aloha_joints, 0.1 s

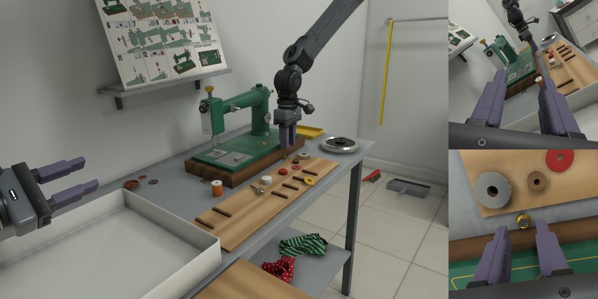R joints -13 52 -43 90 -30 -37 80, 180 -354 62, 0 1 -100, 0 100 1, 30. L joints 2 51 -84 49 62 93 -156, 154 328 225, 1 -100 0, -72 -1 -69, 38. Torso joints 690. Base. Camera -373 507 449, 66 -66 -36, -73 -68 -7
[0.034, 0.892, -1.474, 0.864, 1.076, 1.628, -2.720, 0.40, -0.229, 0.901, -0.756, 1.573, -0.527, -0.646, 1.391, 0.32, 0.690, 0.000, 0.000, 0.000]

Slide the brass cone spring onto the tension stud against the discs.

[0.033, 0.893, -1.474, 0.864, 1.076, 1.629, -2.720, 0.40, -0.221, 0.887, -0.765, 1.549, -0.517, -0.639, 1.368, 0.32, 0.690, 0.000, 0.000, 0.000]
